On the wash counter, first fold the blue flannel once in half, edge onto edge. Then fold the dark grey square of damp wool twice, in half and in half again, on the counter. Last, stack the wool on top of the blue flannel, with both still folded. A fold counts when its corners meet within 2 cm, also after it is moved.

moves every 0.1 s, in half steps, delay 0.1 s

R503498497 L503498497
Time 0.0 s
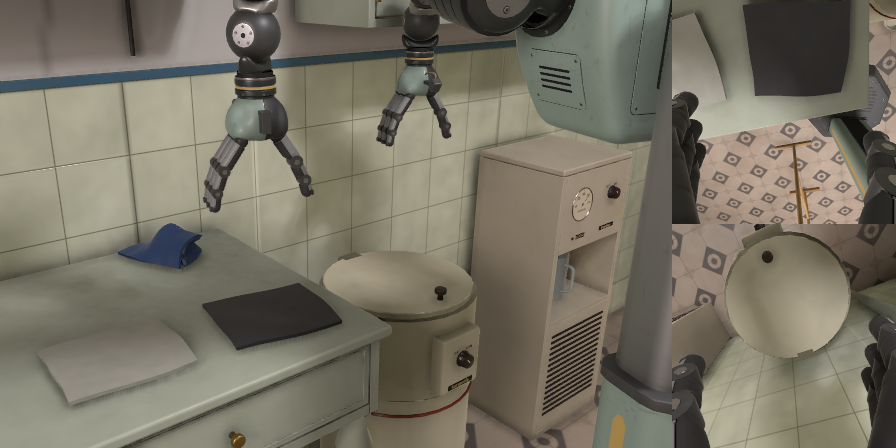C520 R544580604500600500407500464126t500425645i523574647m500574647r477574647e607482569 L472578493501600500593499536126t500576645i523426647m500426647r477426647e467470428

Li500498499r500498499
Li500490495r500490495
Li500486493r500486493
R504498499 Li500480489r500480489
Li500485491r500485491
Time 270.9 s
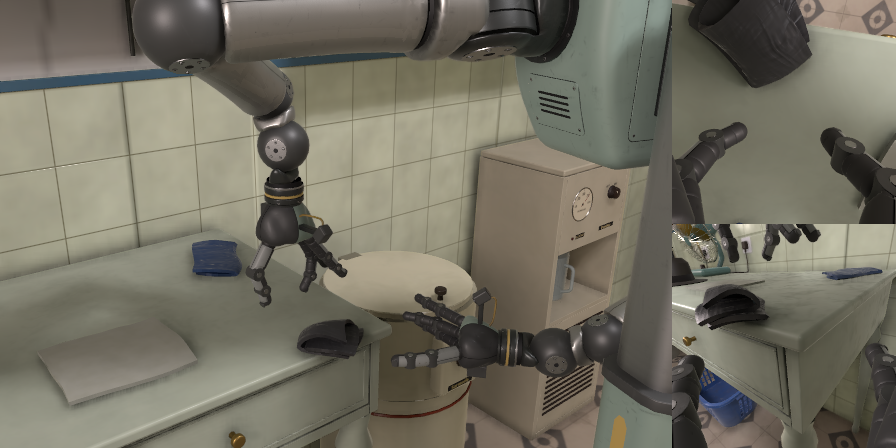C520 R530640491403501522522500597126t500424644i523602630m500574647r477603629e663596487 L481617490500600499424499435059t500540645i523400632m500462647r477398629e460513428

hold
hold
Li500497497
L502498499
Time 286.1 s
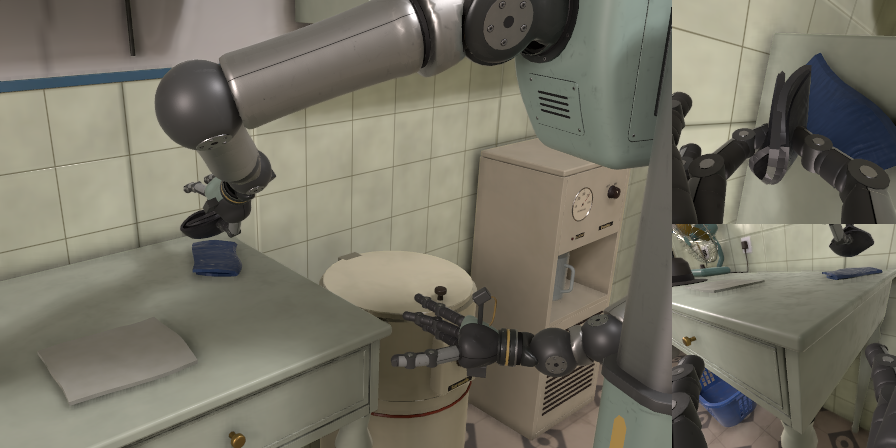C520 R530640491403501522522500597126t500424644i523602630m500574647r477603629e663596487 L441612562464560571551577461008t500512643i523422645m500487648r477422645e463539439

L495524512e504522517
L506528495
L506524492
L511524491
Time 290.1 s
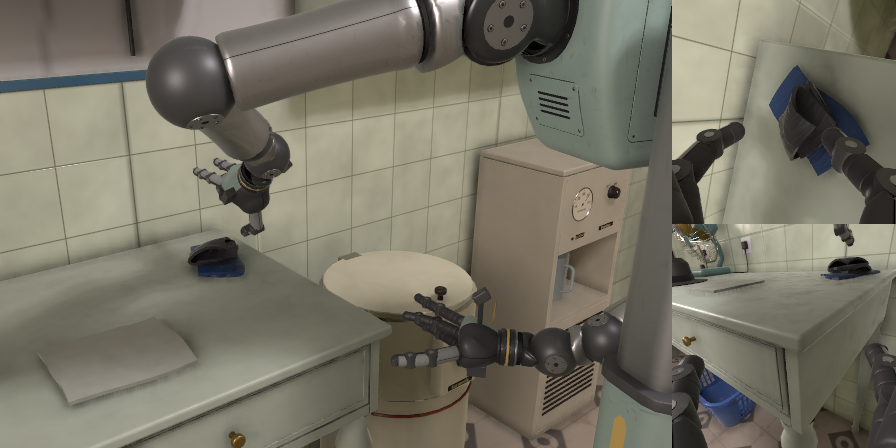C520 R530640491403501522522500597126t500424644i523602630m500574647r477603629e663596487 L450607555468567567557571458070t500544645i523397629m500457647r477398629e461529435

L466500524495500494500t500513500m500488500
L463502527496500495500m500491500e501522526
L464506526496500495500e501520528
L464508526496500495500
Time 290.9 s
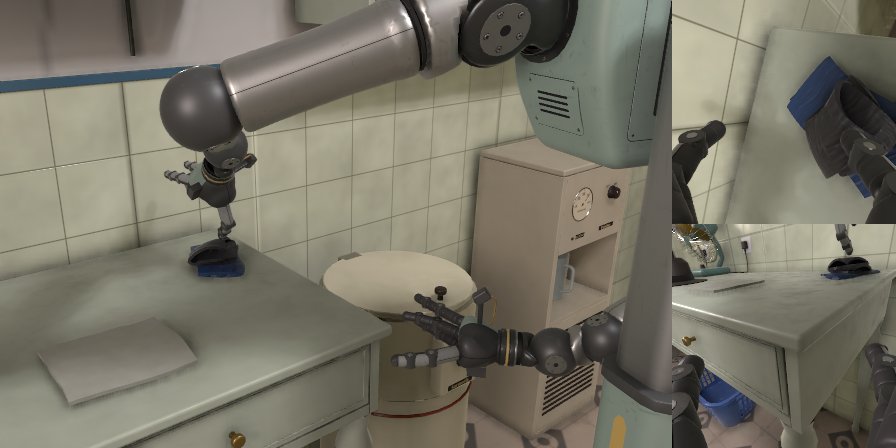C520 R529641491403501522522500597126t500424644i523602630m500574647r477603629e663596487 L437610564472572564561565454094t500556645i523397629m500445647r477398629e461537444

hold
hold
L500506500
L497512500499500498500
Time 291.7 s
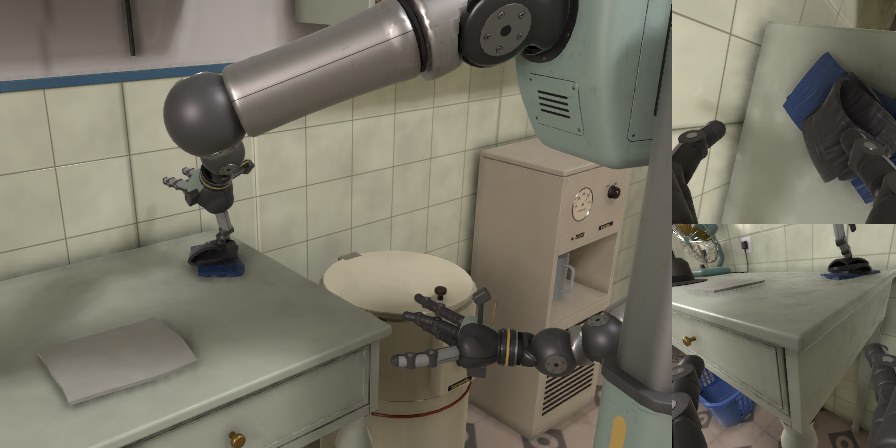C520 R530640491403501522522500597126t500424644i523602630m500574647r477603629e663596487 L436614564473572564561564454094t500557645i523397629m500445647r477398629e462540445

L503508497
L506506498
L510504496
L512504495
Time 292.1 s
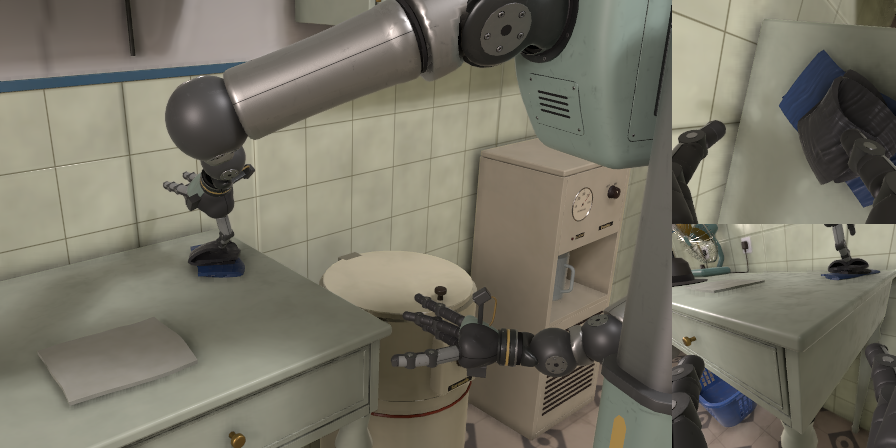C520 R530640491403501522522500597126t500424644i523602630m500574647r477603629e663596487 L437616564473572563561564454094t500557645i523397629m500445647r477398629e462541445

L512502495
L510498496
L510498496t500501500
L510498496
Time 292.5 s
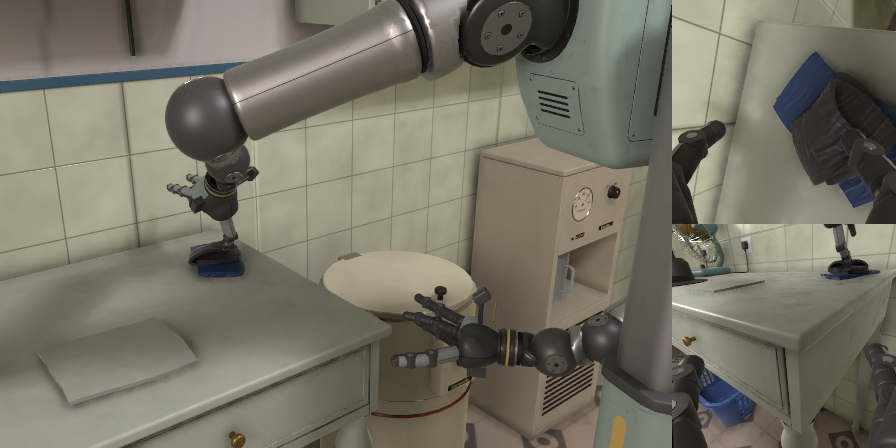C520 R530640491403501522522500597126t500424644i523602630m500574647r477603629e663596487 L439616563472572563561564454094t500557645i523397629m500445647r477398629e462540444

Lt500502499
hold
hold
hold
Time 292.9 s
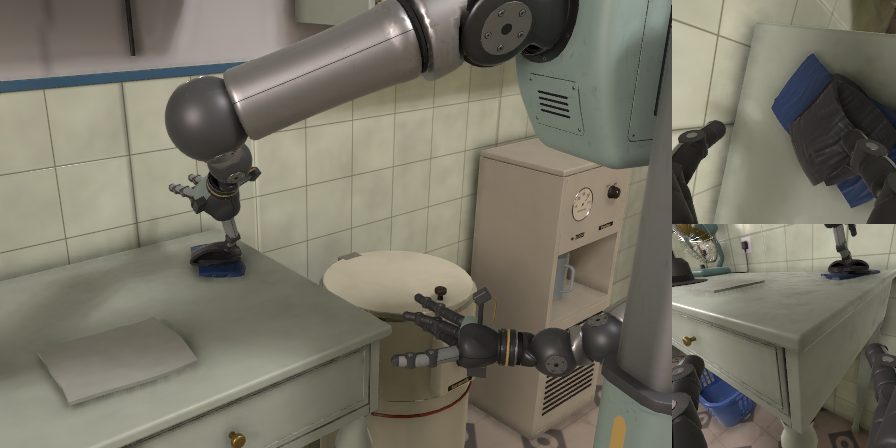C520 R530640491403501522522500597126t500424644i523602630m500574647r477603629e663596487 L439616563472572564561564454095t500558645i523397629m500445647r477398629e462540444

hold
L503498497
hold
hold
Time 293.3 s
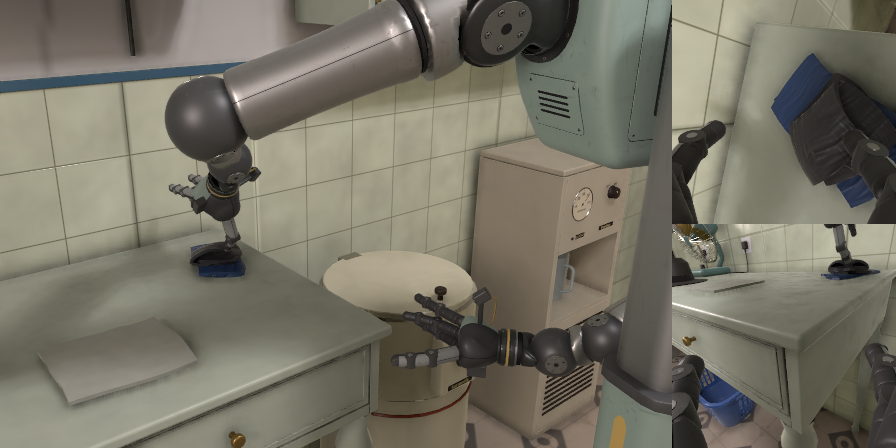C520 R530640491403501522522500597126t500424644i523602630m500574647r477603629e663596487 L439617563472572564561564454095t500558645i523397629m500445647r477398629e462540444

L502496499
hold
hold
Lt500500501
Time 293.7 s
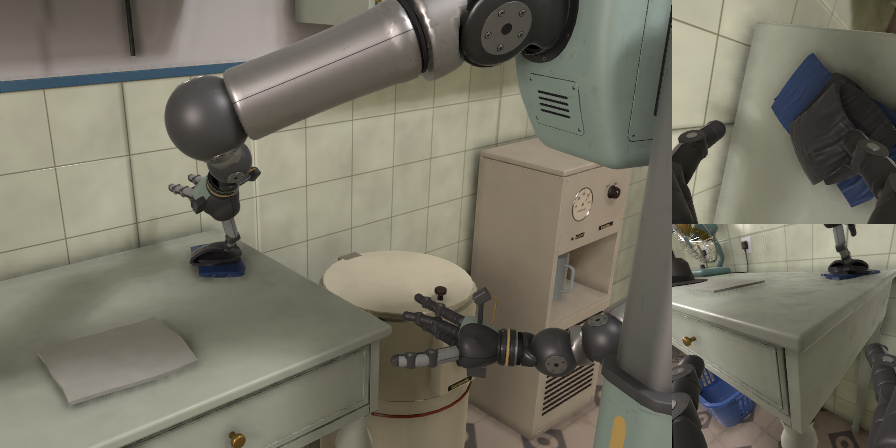C520 R530640491403501522522500597126t500424644i523602630m500574647r477603629e663596487 L439616563472572563561564454096t500558644i523397629m500445647r477398629e462540444

hold
L503494497
L503490497
L502486499
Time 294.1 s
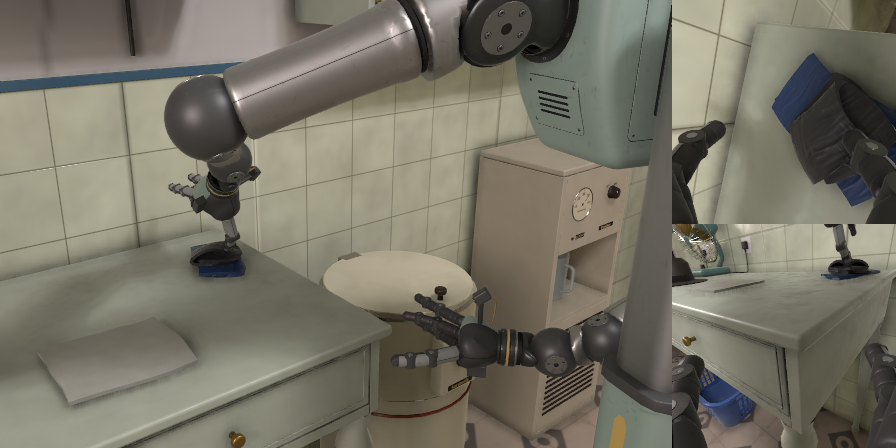C520 R530640491403501522522500597126t500424644i523602630m500574647r477603629e663596487 L439616563472572563561564454096t500558645i523397629m500445647r477398629e462540444

L503484500
L504478499501500502500
L509474498
L509474498
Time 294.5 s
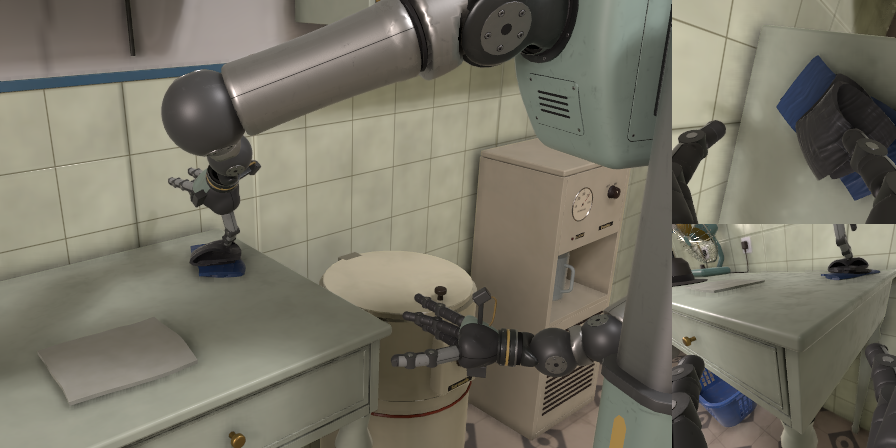C520 R530640491403501522522500597126t500424644i523602630m500574647r477603629e663596487 L440612563472572564561565454096t500558645i523397629m500445647r477398629e462538443

L507476496
L506486498
hold
hold
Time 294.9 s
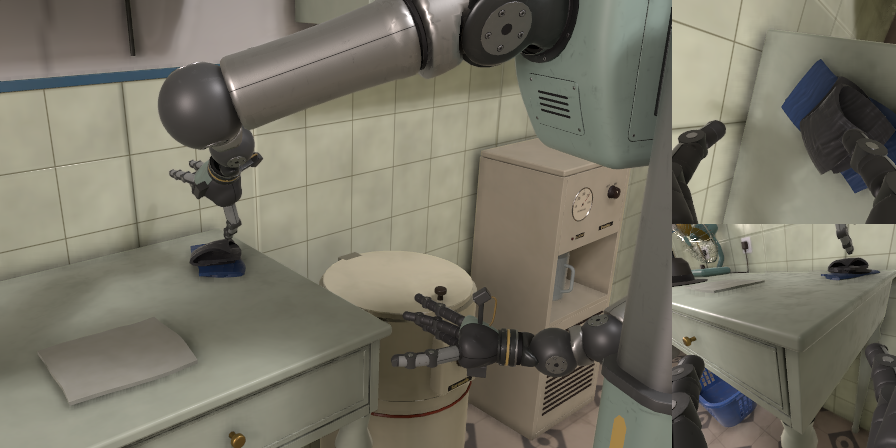C520 R530640491403501522522500597126t500424644i523602630m500574647r477603629e663596487 L440609562472572564561565454096t500558645i523397629m500445647r477398629e461536442

hold
L509502495499496496500t500498500m500501500
L515506493498492491500t500494500m500505500
L518510490498492491500t500491500m500508500
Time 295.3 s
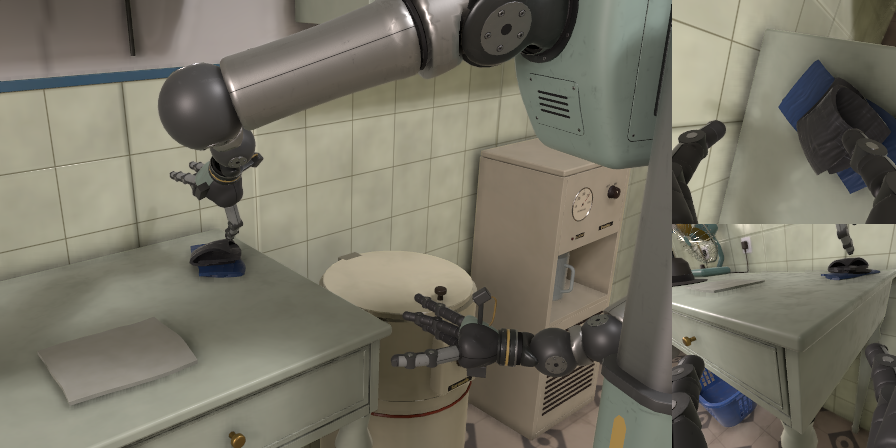C520 R530640491403501522522500597126t500424644i523602630m500574647r477603629e663596487 L441610562472573563563563455095t500557645i523397629m500445647r477398629e461536442

L518510490498492491500t500489500m500510500
L516510488498490491500m500511500
L515508490498490491500t500494500m500511500
L516508488498492491500t500495500m500511500
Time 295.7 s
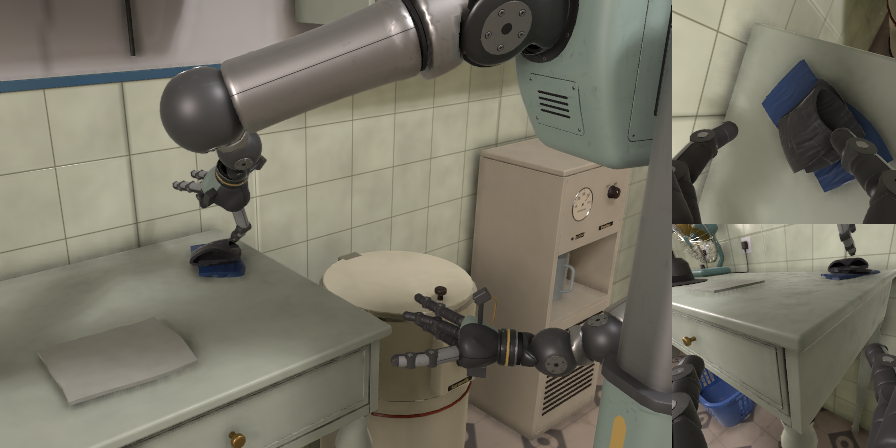C520 R530640491403501522522500597126t500424644i523602630m500574647r477603629e663596487 L445613559474576559572557459071t500547645i523397629m500458647r477398629e462538443

L516508488498492491500t500494500m500512500
L516510488498492491500t500493500m500512500
L516510491498492491500t500492500m500505500
L516508491499490490500t500491500m500505500
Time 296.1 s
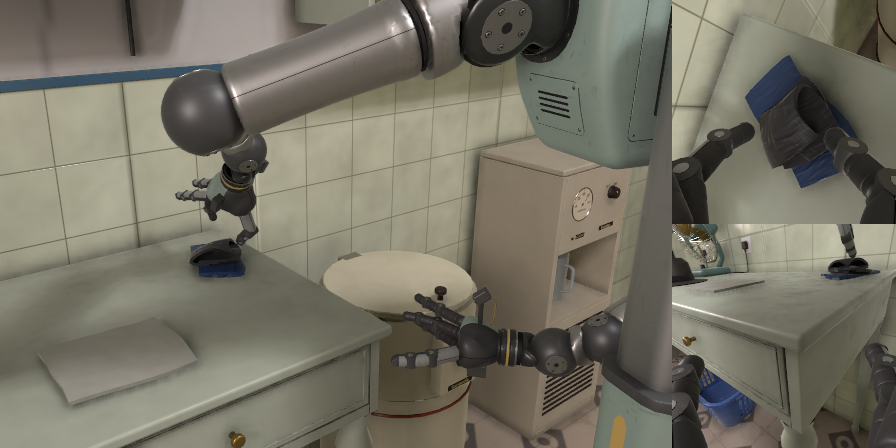C520 R530640491403501522522500597126t500424644i523602630m500574647r477603629e663596487 L448616557475579556578551463052t500540646i523397629m500471647r477398629e462539443

L518508490499490490500t500489499
L518510487498492491500t500499499m500504499
L516510488498492491500t500495499i500502501m500510498r500502502
L516510488498492491500t500497500i500501500m500501500r500500499
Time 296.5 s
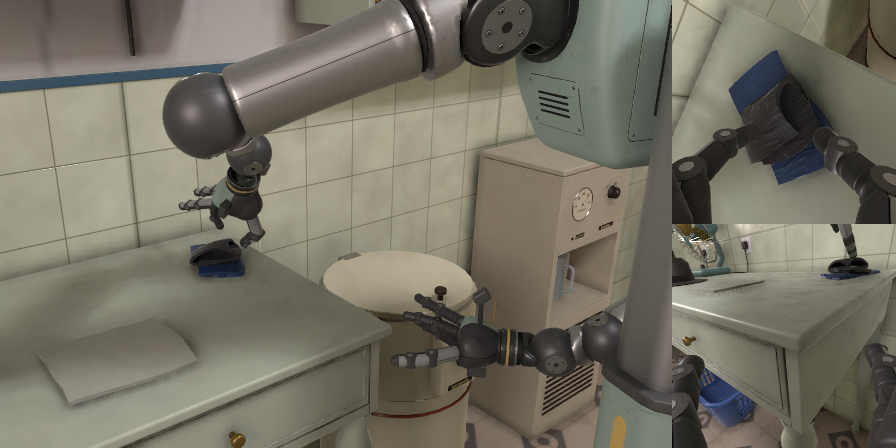C520 R530640491403501522522500597126t500424644i523602630m500574647r477603629e663596487 L451618555477581554583545467042t500534645i523397629m500474647r477398629e462539443

L516510491498492491500t500495500i500499499
L510504494t500498500
L505500496499498498500t500497500
Lr500498498
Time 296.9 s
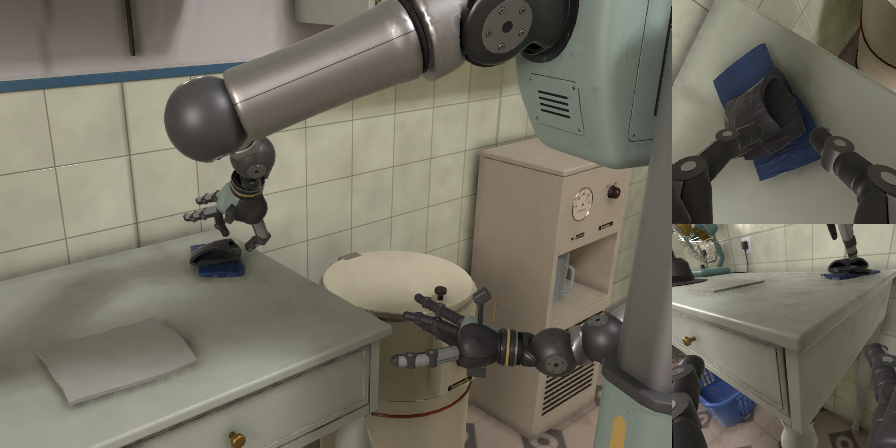C520 R530640491403501522522500597126t500424644i523602630m500574647r477603629e663596487 L453620554479583552586541470038t500530645i523397628m500475647r477401633e463540443

L503496500
L503498500r500498498
L501508502500498500500
L501518502r500495495
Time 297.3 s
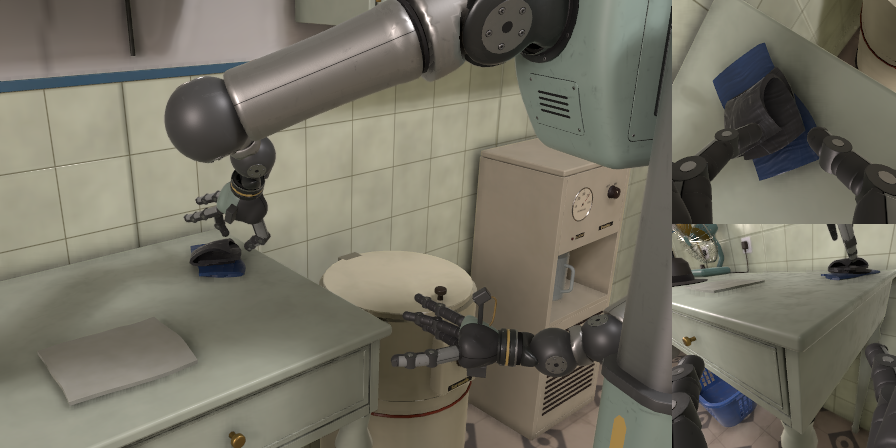C520 R530640491403501522522500597126t500424644i523602630m500574647r477603629e663596487 L453621554479583552587540471036t500528645i523397629m500474647r477403634e463541443

L503522503500498500500
L503522503
L498518501
L498514501
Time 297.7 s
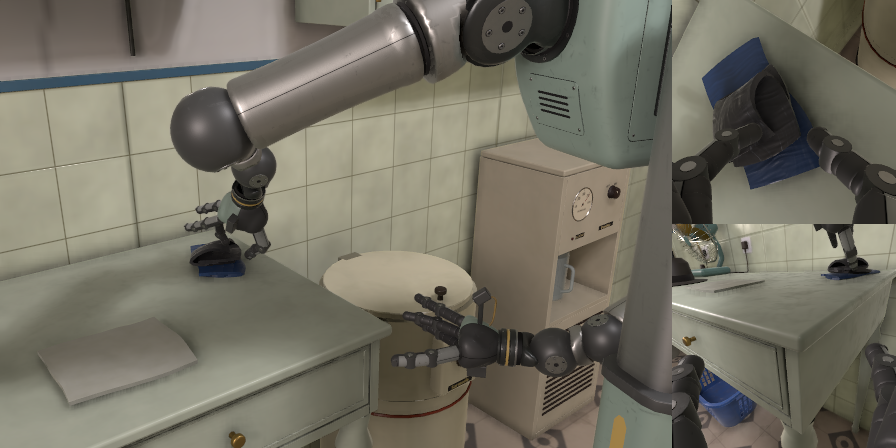C520 R530640491403501522522500597126t500424644i523602630m500574647r477603629e663596487 L452626555478583551587540472036t500528645i523397629m500474647r477402633e464544444

L498510501
L496506501
L496502501
L496500501
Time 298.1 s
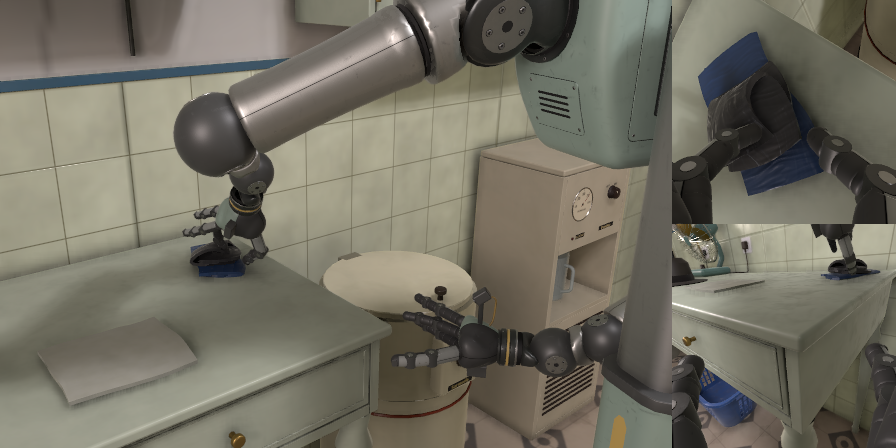C520 R530640491403501522522500597126t500424644i523602630m500574647r477603629e663596487 L451628555478583551587540472036t500528645i523397629m500474647r477402633e464545445

hold
hold
hold
Lm500499500
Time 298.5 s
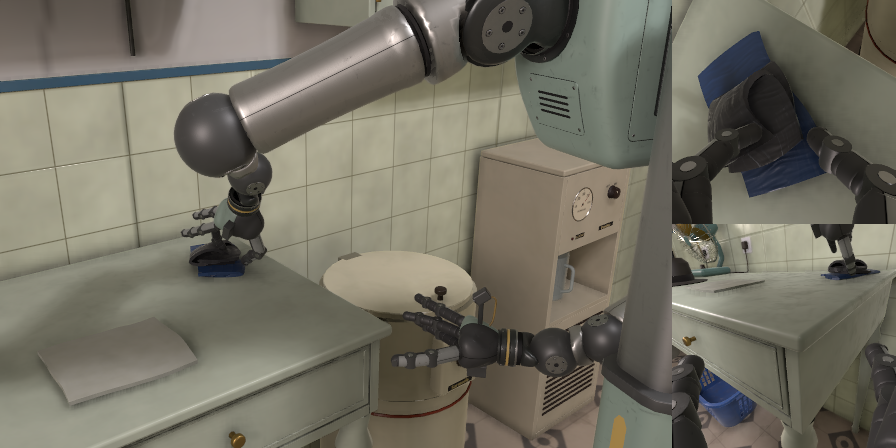C520 R530640491403501522522500597126t500424644i523602630m500574647r477603629e663596487 L451628555478583551587540472036t500528645i523397629m500474647r477402633e464545445

Lm500505500
hold
Lm500505500
hold
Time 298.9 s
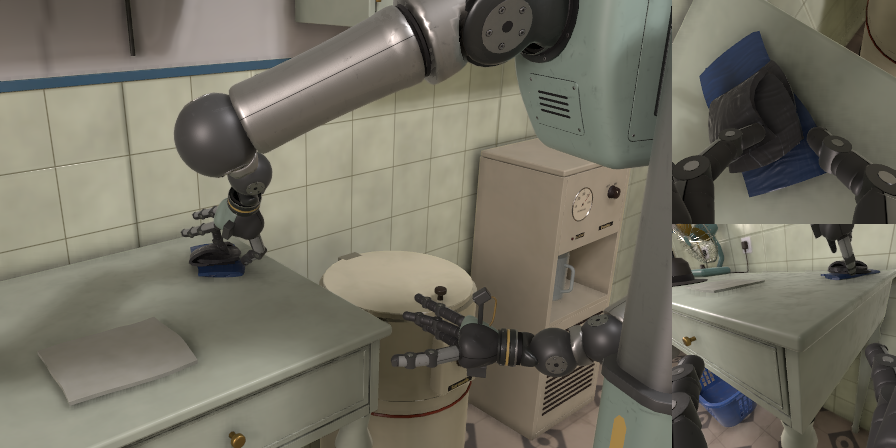C520 R530640491403501522522500597126t500424644i523602630m500574647r477603629e663596487 L451628555478583551587540472032t500528645i523397629m500478647r477402633e464545445

hold
hold
hold
hold
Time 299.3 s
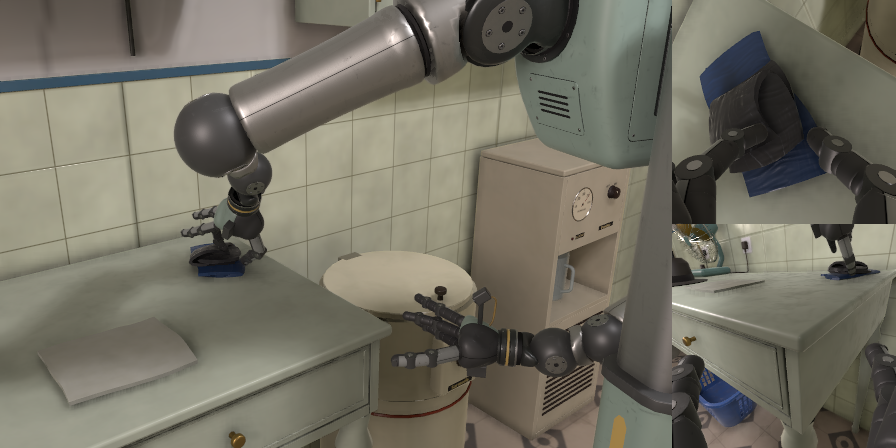C520 R530640491403501522522500597126t500424644i523602630m500574647r477603629e663596487 L451628555478583551587540472032t500528645i523397629m500479647r477402633e464545445

hold
hold
Lm500504500
hold
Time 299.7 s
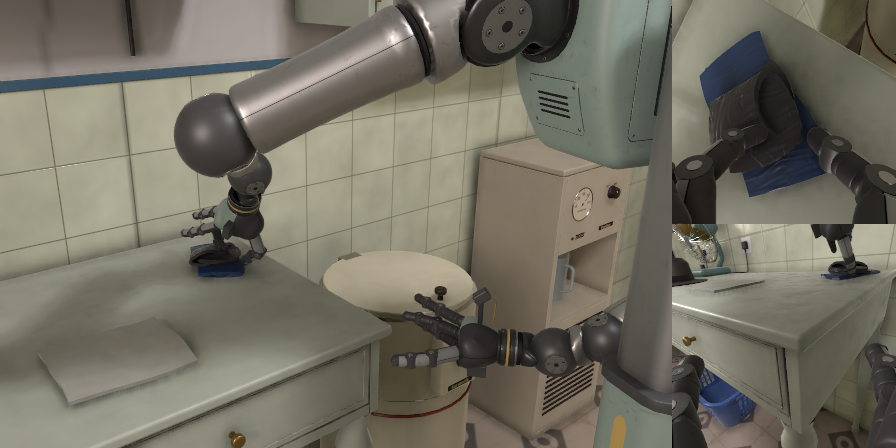C520 R530640491403501522522500597126t500424644i523602630m500574647r477603629e663596487 L451628555478583551587540472031t500528645i523397629m500479647r477402633e464545445

Lm500504500
Lm500505500
hold
Lm500505499
